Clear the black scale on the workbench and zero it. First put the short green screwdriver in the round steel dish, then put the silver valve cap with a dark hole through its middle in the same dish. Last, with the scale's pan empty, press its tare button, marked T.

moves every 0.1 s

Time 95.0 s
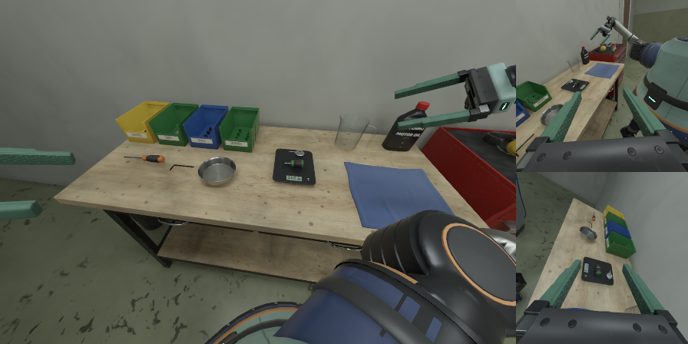C543 R579543343421546541522459588080e618559263 L437539286591528530531500405080e386575220

R500500500500500500478
R497505503499500500500
R493513509497500499500
R487522516495499498500
R481530522494499497500
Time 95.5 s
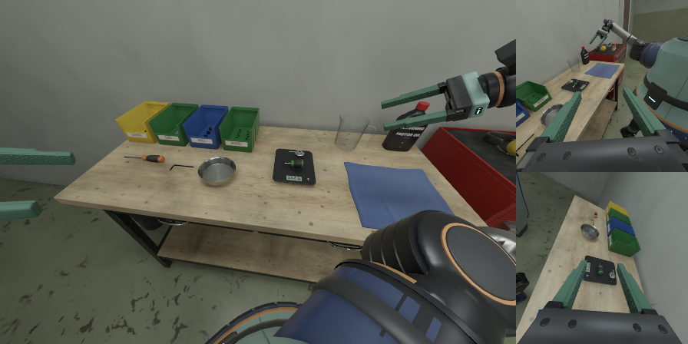C543 R575550348422550538521464591058e618558265 L437539286591528530531500405080e386575220

R478536526493499497500
R478538527492499497500
R478538527492499497500
R478539527492499497500
R477538527492499497500
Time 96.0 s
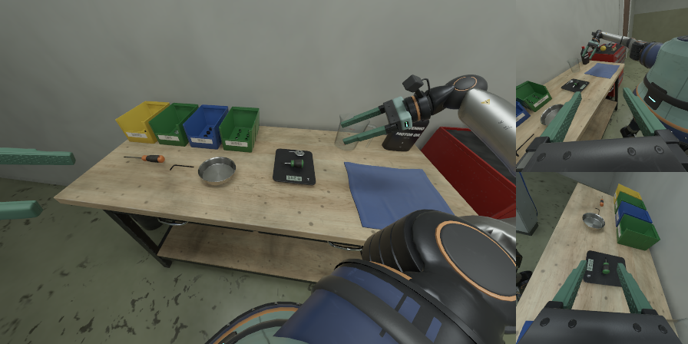C543 R563570362424559527517477596058e617555277 L437539286591528530531500405080e386575220

R477538527492499497500e492497533
R477538527493499497500
R478538527493499497500
R478539527492500496500
R477538527492500496500
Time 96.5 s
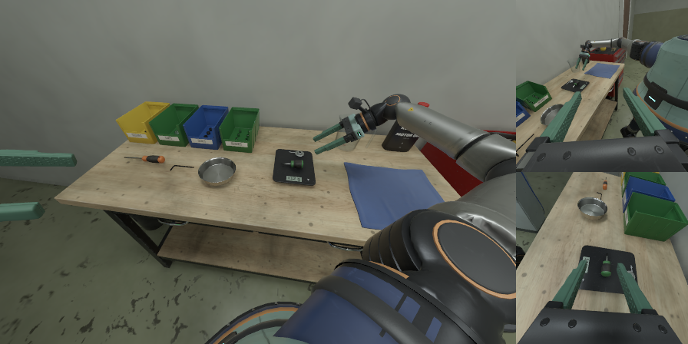C543 R551592377427567516514491599058e611553296 L437540286591528530531500405080e386576220

R478536525493499497500
R481532523494499497500
R485525518495500498500
R491515510497500499500
R496508505499500499500
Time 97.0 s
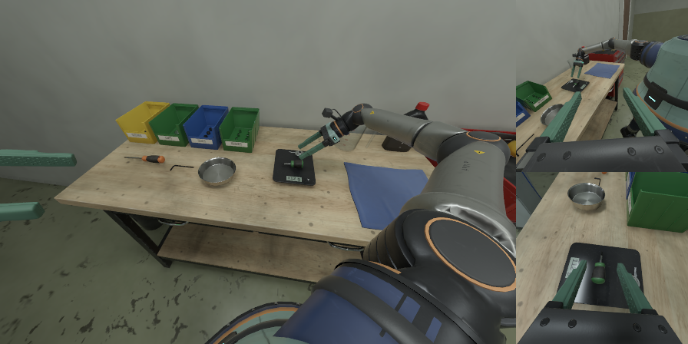C543 R543605387429570509512500599058e600551313 L437540286591528530531500405080e386576220

R498504503
hold
hold
R500501500
R499509498500502500500
R498519496499504500500
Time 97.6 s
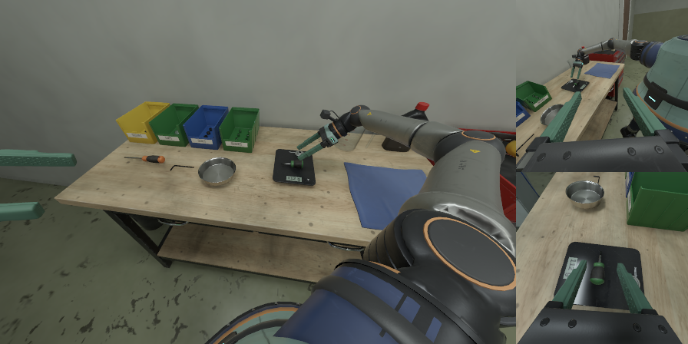C543 R542607387430571510513499599058e600551314 L437540286591528530531500405080e386576220

R497527497
R496530499500502500500
R496524500
R498515500
R499508500
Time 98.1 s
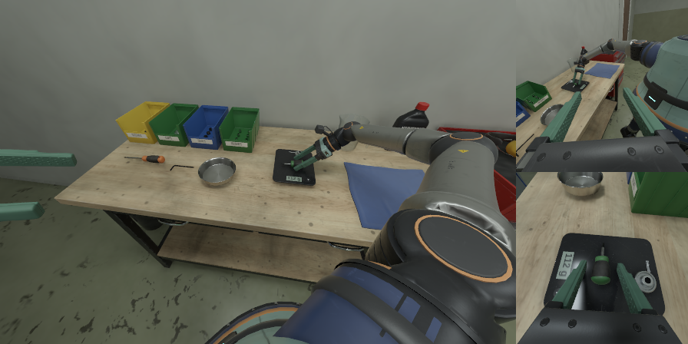C543 R541620386430571512516500599058e598553315 L437540286591528530531500405080e386576220

hold
hold
R500500500500500500460
R500500500500500500460
R500500500500500500460
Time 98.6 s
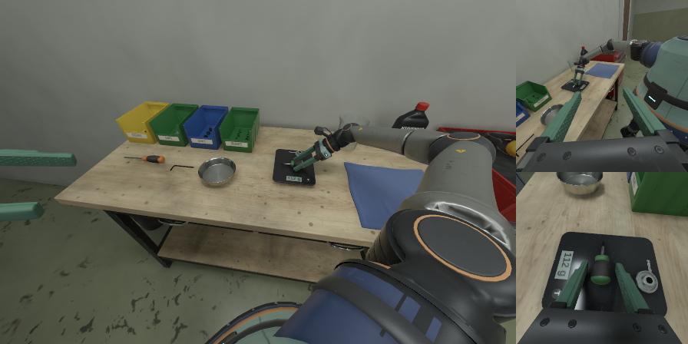C543 R540621386430571512516500599048e598553315 L437540286591528530531500405080e386576220

R500500500500500500460
R500500500500500500461
hold
hold
hold
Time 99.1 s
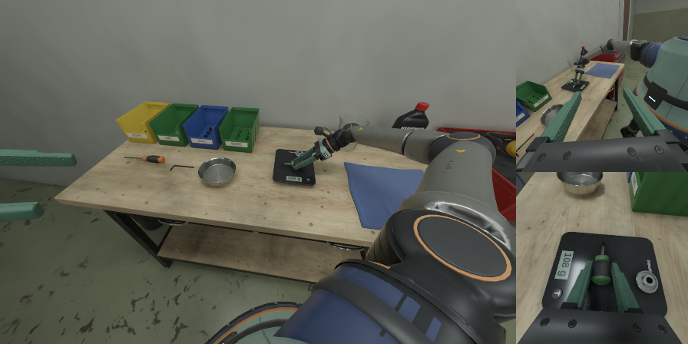C543 R540621386430571512516500599035e598553315 L437540286591528530531500405080e386576220

R500489500
R499477500
R492466499
R483462497
R468472494500499500500
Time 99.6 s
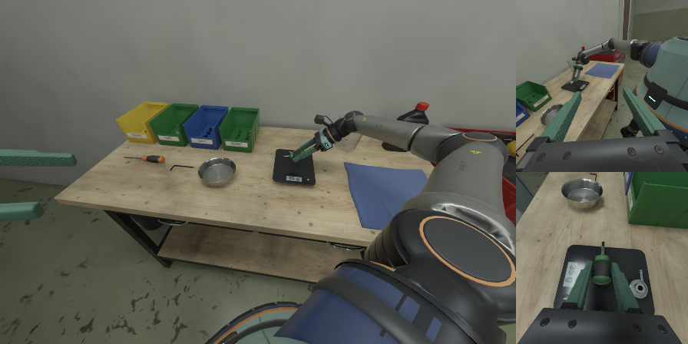C543 R537608386430571512517500599035e600551313 L437540286591528530531500405080e386576220

R455486491
R448496490
R448499490
R448500490
R449500490500500500500
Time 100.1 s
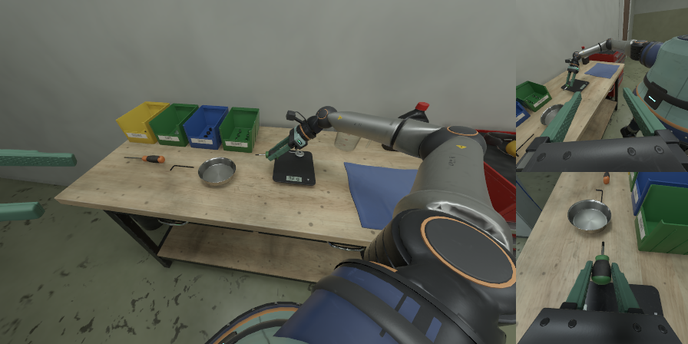C543 R510605381431571511516500599035e594551319 L437540286591528530531500405080e386576220

R449499489
R449499489e475495519 Le499500500
R449501490
R449502491500500500500
R450505489
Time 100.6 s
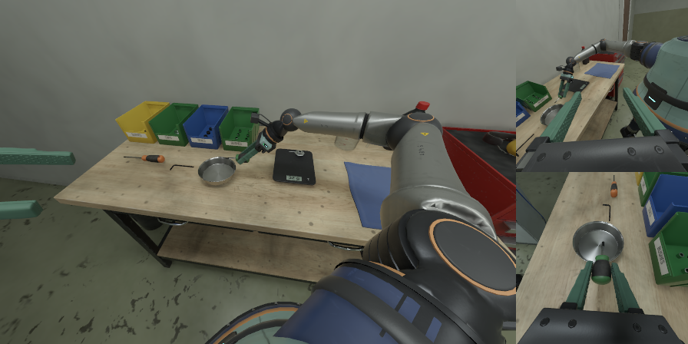C543 R482604376431572511516500599035e580549329 L437539286591528530531500405080e386575220

R455506491500500500500
R466506493
R476505495
R487502497
R494501499
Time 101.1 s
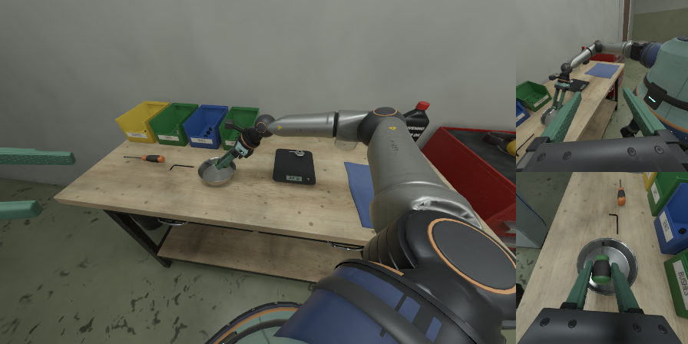C543 R466607373431572511515500599035e568549335 L437539286591528530531500405080e386575220

hold
hold
hold
R495505501
R491511503
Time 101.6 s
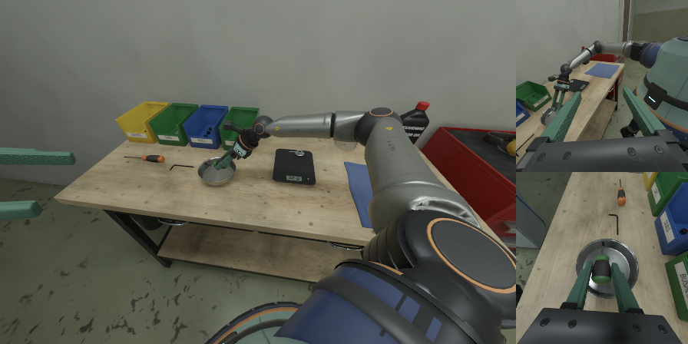C543 R464609374431572511516500599035e566549335 L437539286591528530531500405080e386575220

R490519504
R493524504
R496524502
R499520500
R500513500
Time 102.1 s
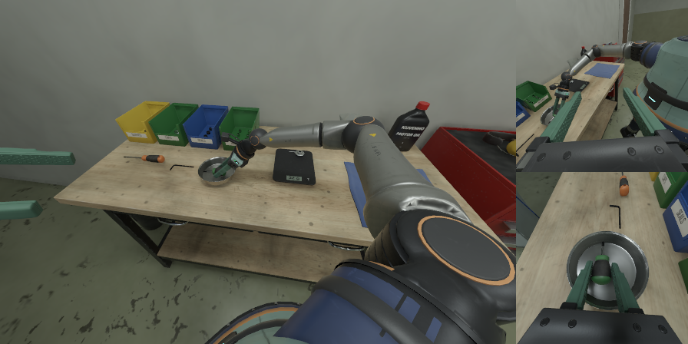C543 R461620375431572511515500599035e561555336 L437539286591528530531500405080e386575220

R500507499500500500510e497500501
R500503500
hold
hold
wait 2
R500489500
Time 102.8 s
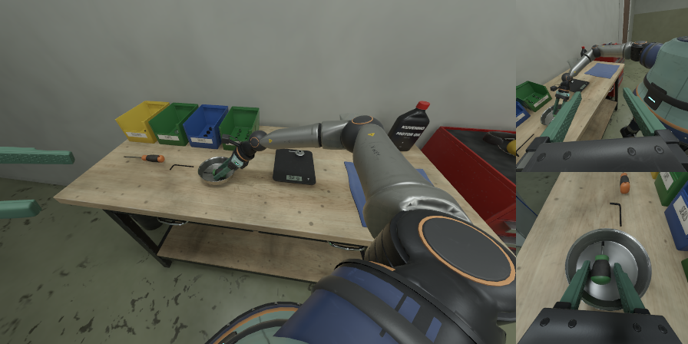C543 R461621375431572511516500599045e561555336 L437539286591528530531500405080e386575220

R501476500
R508463503500502500500
R518459507500506499500
R532470512500512500500
R544486516500516500513
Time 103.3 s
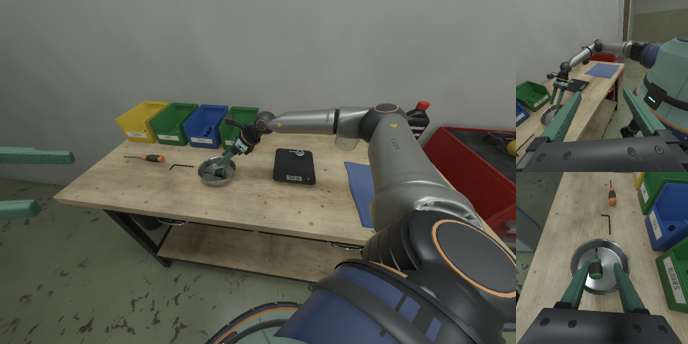C543 R469604378433572518525500597045e570547334 L437539286591528530531500405080e386575220

R550496519500518500500
R551499519500519501500
R551500519501519501500e533501481
R551500519501519500500e529501481
R551500519500519500500
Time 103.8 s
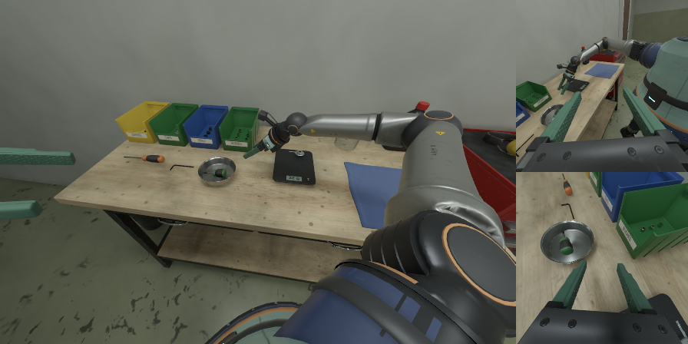C543 R497604387442571541557499582058e588547324 L437539286591528530531500405080e386575220

R552500519500519500500
R552499519500519500500
R552500518500520500500
R551501518501519500500
R552502518501519500500
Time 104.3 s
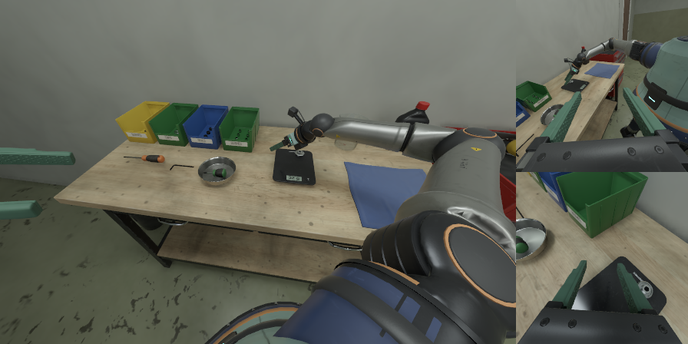C543 R522604396458570557581500559058e600551314 L437539286591528530531500405080e386575220

R552504517500519501500
R549506516500518501500
R540507513500514500500
R529506510500510500500
R516504506501506500500
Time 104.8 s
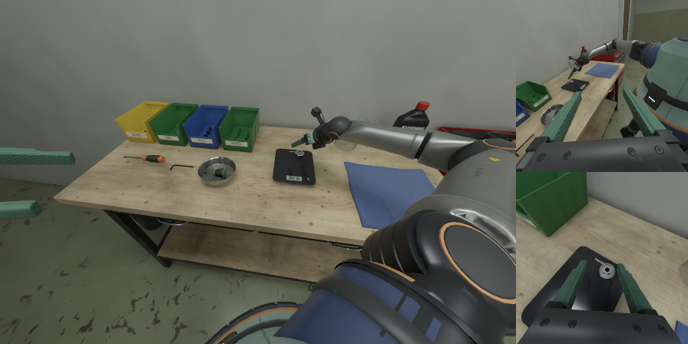C543 R548607404478570568595501531058e604552308 L437539286591528530531500405080e386575220

R507502502
R502501500500501499500
hold
hold
hold
hold
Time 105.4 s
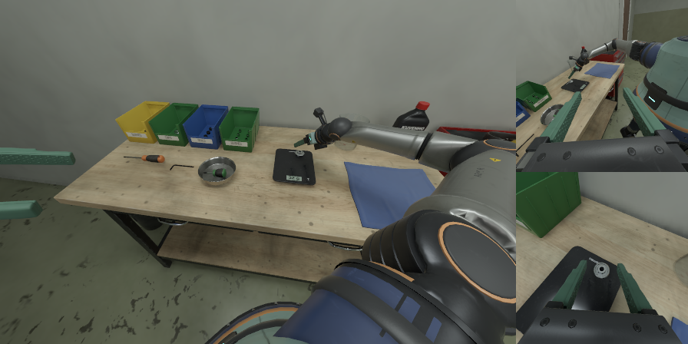C543 R550607405480569569596500528058e604552308 L437539286591528530531500405080e386575220

hold
R499500500
hold
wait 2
R500509502
R499519505
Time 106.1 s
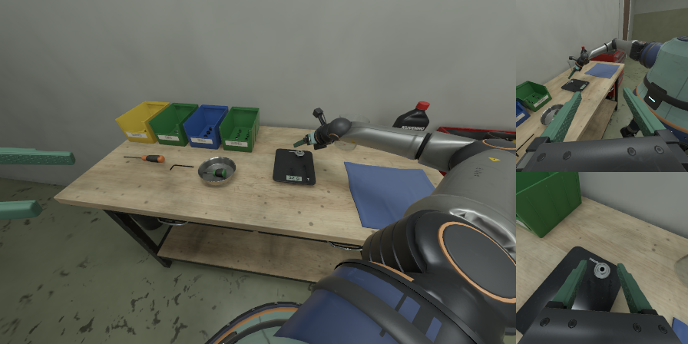C543 R550609405480569569596500528058e604552309 L437539286591528530531500405080e386575220

R499525507
R499526507
R498521505
R498514503
R500507502
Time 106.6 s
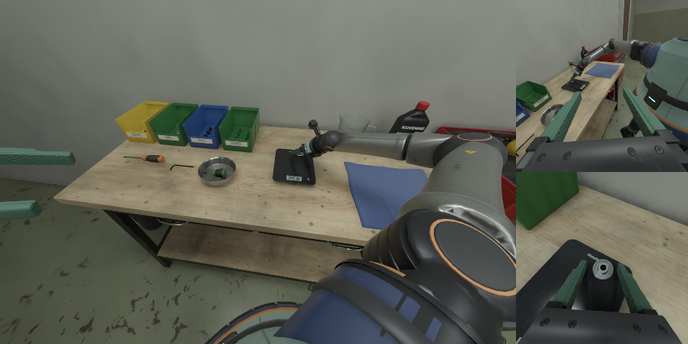C543 R549620408480569569596499528058e600552313 L437539286591528530531500405080e386575220

hold
R500500500
R499499499500500501460
R500500500500500500460
R500500500500500500460
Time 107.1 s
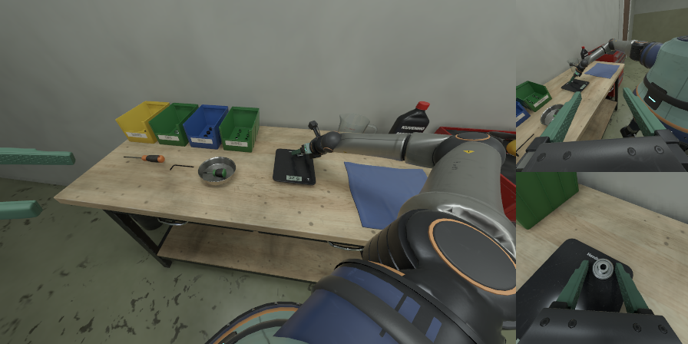C543 R549620408480569569596500528047e600552314 L437539286591528530531500405080e386575220

R500500500500500500460
R500500500500500500490
R500500500500500500490
R500500500500500500490
hold
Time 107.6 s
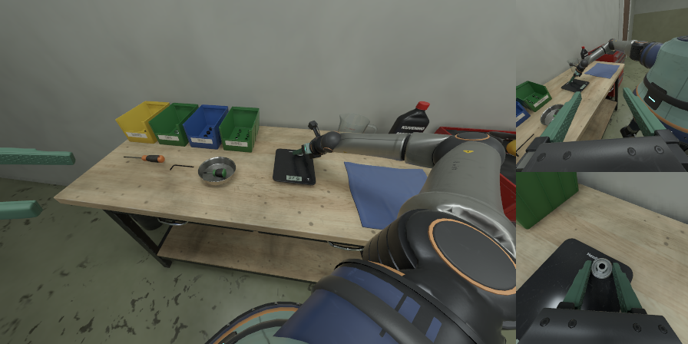C543 R549621408480569569596500528040e600552314 L437539286591528530531500405080e386575220

hold
hold
hold
R500488500
R499476500
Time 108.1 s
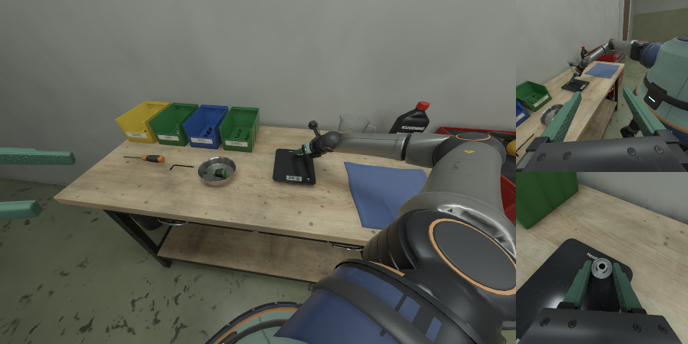C543 R549619408480569569596500528040e600552313 L437539286591528530531500405080e386575220

R491465498
R481461494
R466472489499499500500
R454488485499498500500
R448497483
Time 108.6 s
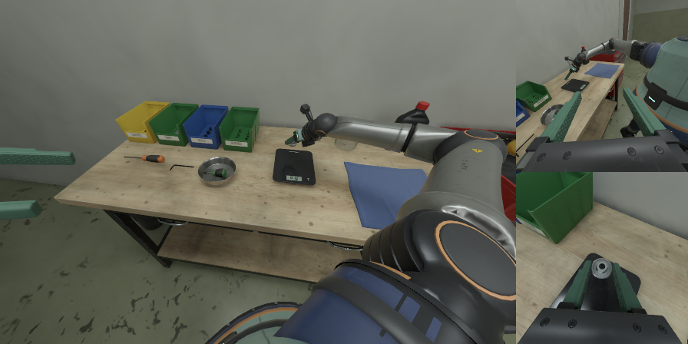C543 R535604404479570568596500529040e599551315 L437539286591528530531500405080e386575220

R448500483499499500500
R447501483499498500500e472493522
R447501482
R447500482500498500500
R447501482499498500500
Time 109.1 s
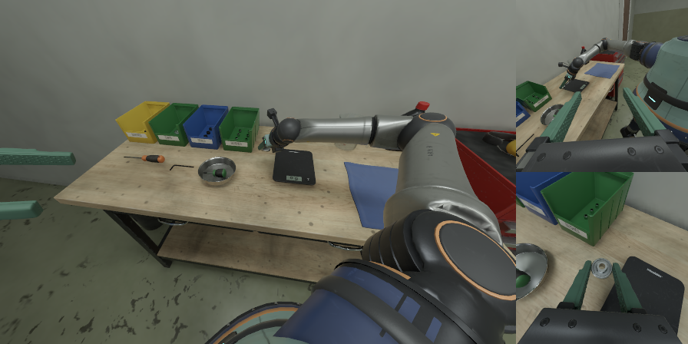C543 R507604395478570567595500532040e584548327 L437539286591528530531500405080e386575220

R447500483499498500500
R448501483e458495518
R448502482499498500500e454495516
R449502483e455496512
R450506483
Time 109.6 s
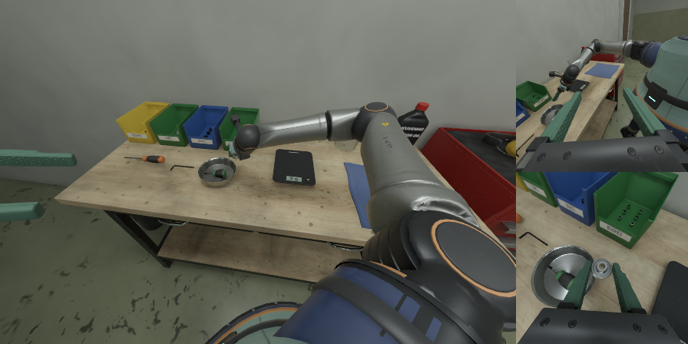C543 R478605386476572566594500535040e560546336 L437539286591528530531500405080e386575220

R453509484500499500500
R462509487499498500500
R474508491
R485505495
R494502498
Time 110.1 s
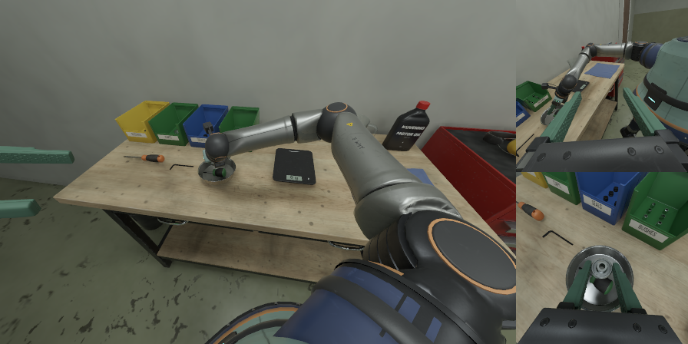C543 R460608381475572565593500536040e543548338 L437538286591528530531500405080e386575220

R498501499
hold
R500500500
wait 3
R501499500
hold
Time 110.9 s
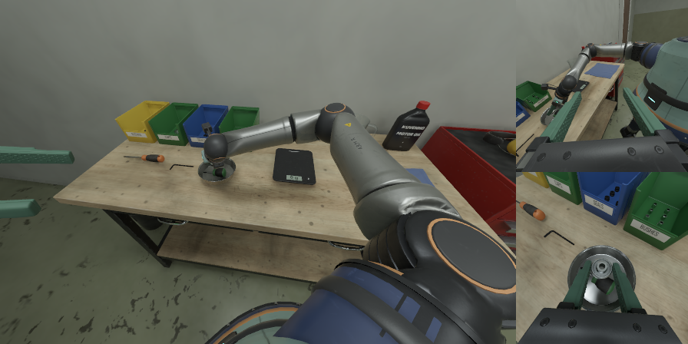C543 R460608380475572565593500536040e543548338 L437538286591528530531500405080e386575220

hold
hold
R499502507
R497506515
R496515517
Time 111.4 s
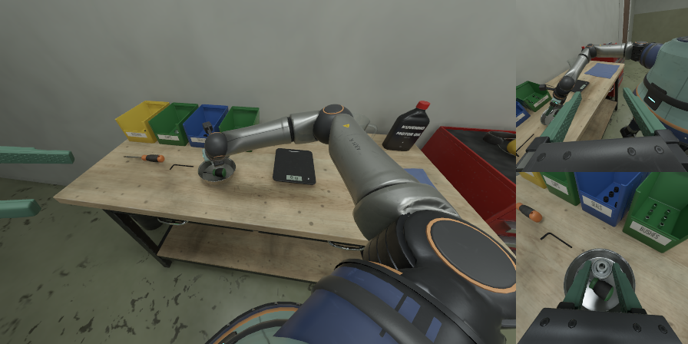C543 R459610384475572565593500536040e542549338 L437538286591528530531500405080e386575220

R496521515e490507500
R498523508e493508499 Le501500500
R499519503
R500515500
R500508500500500500510
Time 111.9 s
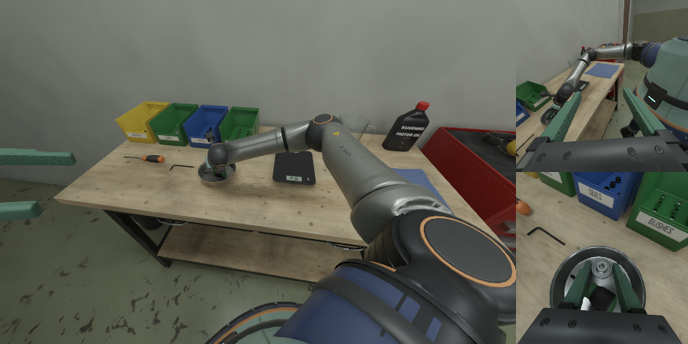C543 R458621388475572565593500536040e539554338 L437539286591528530531500405080e386575220

R500503499
hold
hold
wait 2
R501490501
R502478501
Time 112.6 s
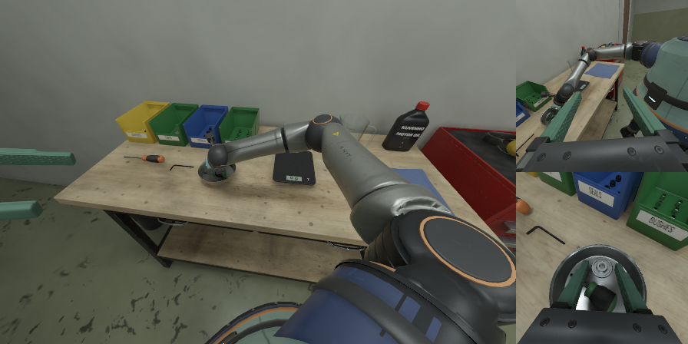C543 R458620388475572565593500536050e539554338 L437539286591528530531500405080e386575220

R506466499
R513461497
R528471494500499500500
R543483491500499499460e544489497
R550494490499499499460e550493493
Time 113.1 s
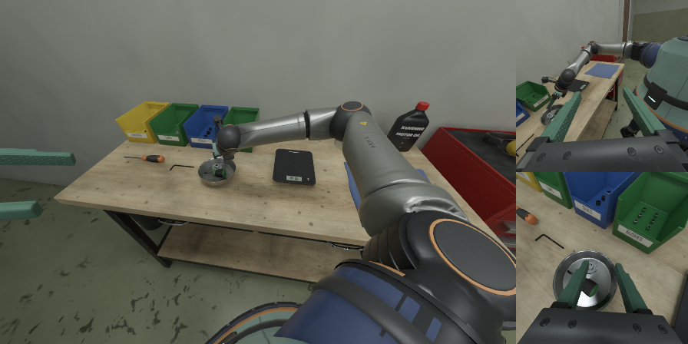C543 R470605385475572564593500537049e554547338 L437539286591528530531500405080e386575220

R551498489499498500460e551498489
R551502488499498499460
R551500489
R550501489499499499500
R550500489
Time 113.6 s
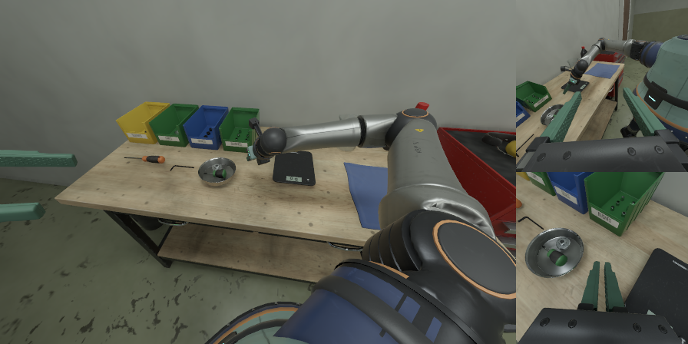C543 R497605378473573563592500540004e582548328 L437540286591528530531500405080e386576220

R551500489499499500500
R550500490499499500500
R551500490499499499500e542512456
R551501489499498499500e538514451
R551502489e534515448
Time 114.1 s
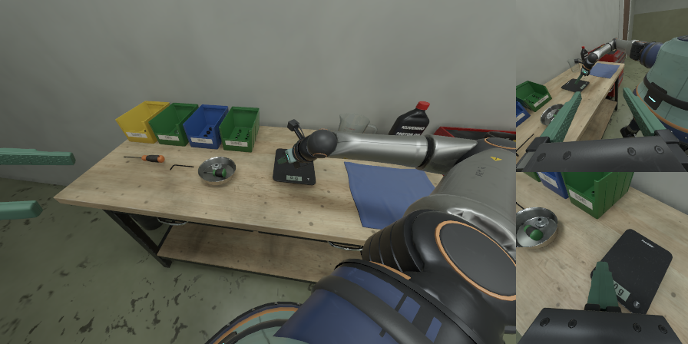C543 R525604371472574561591500542000e606552306 L437539286591528530531500405080e386575220

R550505489
R547510489499499499500
R544513491
R534512493
R522509495500499500500
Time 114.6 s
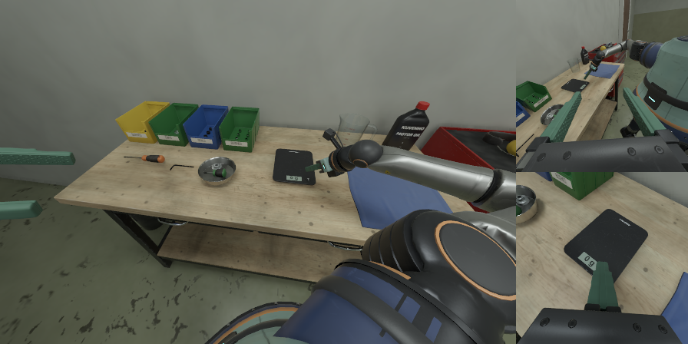C543 R548609366471575559590500544000e616556281 L437539286591528530531500405080e386575220

R512506498
R506503499
hold
hold
hold
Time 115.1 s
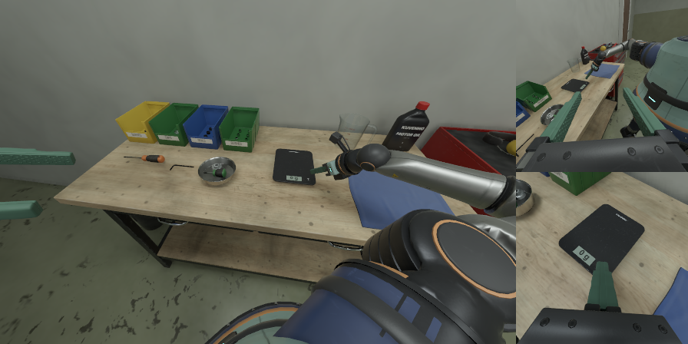C543 R552611365470575559590500544000e617556278 L437539286591528530531500405080e386575220

R498510504
R496519507
R497522506
R498520503e498505507
R499515501
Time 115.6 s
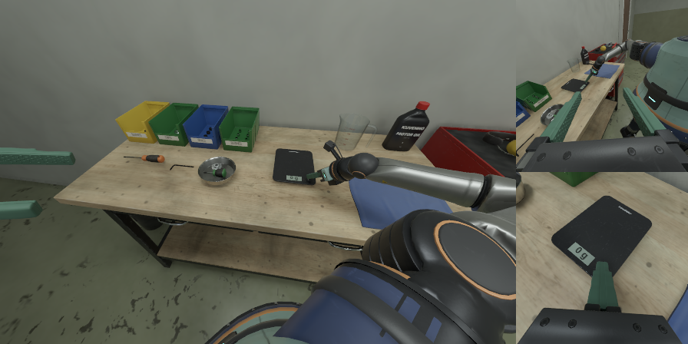C543 R551620367471575559590500544000e616557282 L437539286591528530531500405080e386575220

R500510500
R501506500
hold
hold
R501495500499500499540
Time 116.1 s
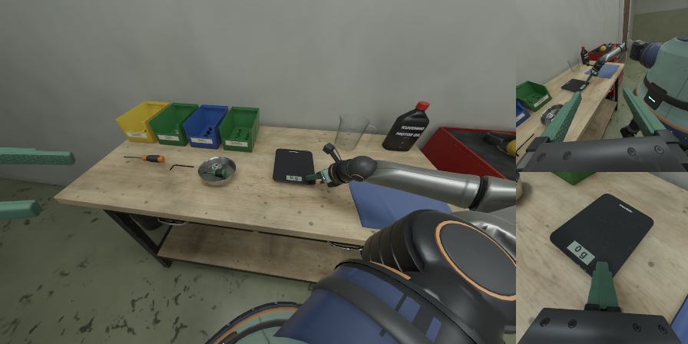C543 R551621367470575559590500545000e616557283 L437539286591528530531500405080e386575220

R501485499499500499540
R502471496499500500540
R504462491500500500540
R506461487500500500540
R508464485500500500540e503503478
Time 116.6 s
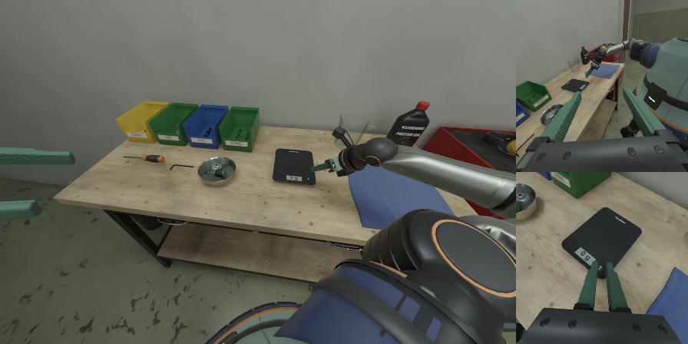C543 R553604363471575559590500544019e618555276 L437539286591528530531500405080e386575220

R507472487500500500540e502503482
R504481491500500500540
R502491495500500500540
R501497499500500500538
hold
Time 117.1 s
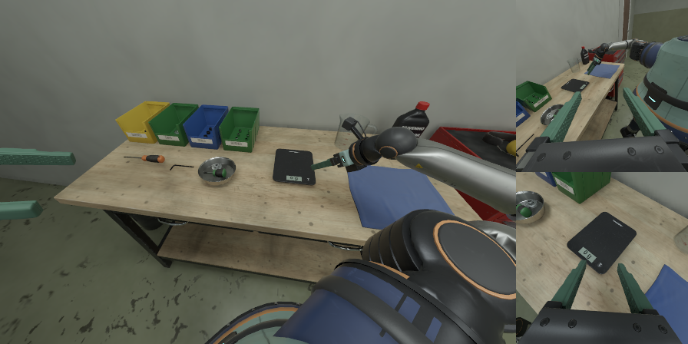C543 R555597359471575559590500544064e618556270 L437539286591528530531500405080e386575220

hold
hold
hold
hold
hold
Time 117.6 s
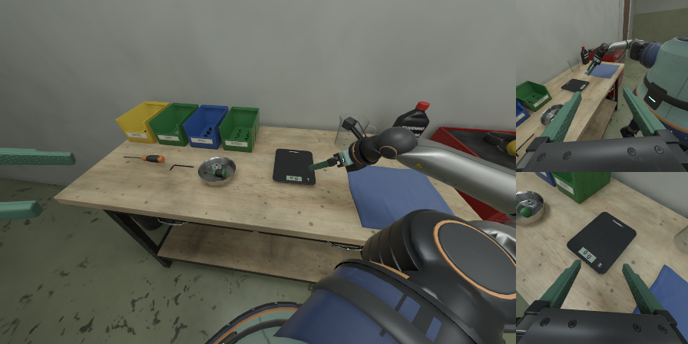C543 R555597359471575559590500544080e618556270 L437539286591528530531500405080e386575220

hold
hold
hold
hold
hold
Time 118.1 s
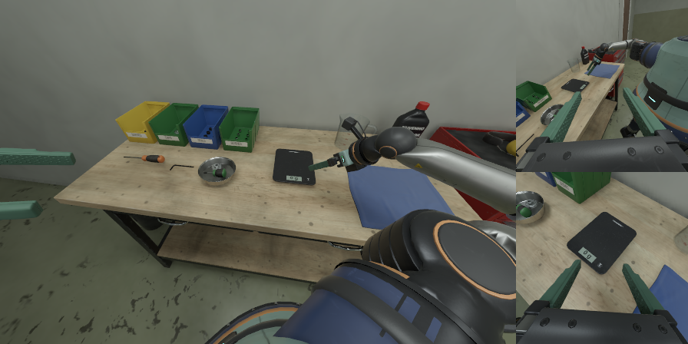C543 R555597359471575559590500544080e618556270 L437539286591528530531500405080e386575220

done
